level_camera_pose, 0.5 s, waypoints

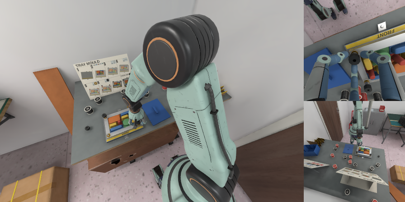R -93 630 313, 1 100 -1, -89 1 45, 35, tips 0 -26 147, 23 13 147, -22 13 146. Base. Head -25 52. Camera 1521, 0 79 62, 100 0 0
R477657328501600499411501545035t500500500i500500500m500500500 B500500500 E500500

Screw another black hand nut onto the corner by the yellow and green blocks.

R477657328501600499423500436035 E500499
